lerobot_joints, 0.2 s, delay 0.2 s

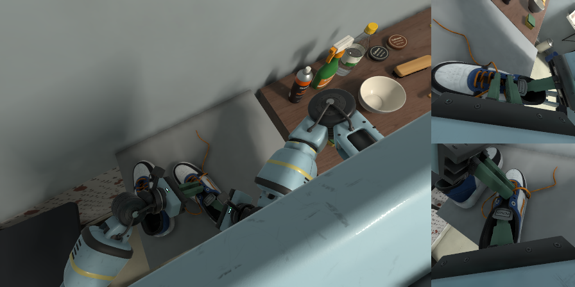R joints 99 24 -104 136 -157 84 89, 382 2 90, 60 34 -72, 49 -87 0, 0. L joints 93 38 -85 101 -69 50 -26, 453 17 103, -15 -75 -65, -93 -12 35, 13. Torso joints 440. Base. Camera 307 -37 744, 33 -11 -94, -59 -80 -11
{"right_j1.pos": 98.6, "right_j2.pos": 23.6, "right_j3.pos": -103.7, "right_j4.pos": 135.8, "right_j5.pos": -156.9, "right_j6.pos": 83.8, "right_j7.pos": 89.2, "right_grip.pos": 0, "left_j1.pos": 93.4, "left_j2.pos": 37.9, "left_j3.pos": -84.8, "left_j4.pos": 101.1, "left_j5.pos": -68.5, "left_j6.pos": 50.1, "left_j7.pos": -26.0, "left_grip.pos": 12, "t1.pos": 440.3, "forward.pos": 0.0, "left.pos": 0.0, "turn_left.pos": 0.0}

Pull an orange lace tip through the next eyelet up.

{"right_j1.pos": 98.6, "right_j2.pos": 23.6, "right_j3.pos": -103.7, "right_j4.pos": 135.9, "right_j5.pos": -156.9, "right_j6.pos": 83.8, "right_j7.pos": 89.2, "right_grip.pos": 0, "left_j1.pos": 93.3, "left_j2.pos": 38.4, "left_j3.pos": -85.1, "left_j4.pos": 102.5, "left_j5.pos": -69.2, "left_j6.pos": 49.4, "left_j7.pos": -25.1, "left_grip.pos": 12, "t1.pos": 440.3, "forward.pos": 0.0, "left.pos": 0.0, "turn_left.pos": 0.0}
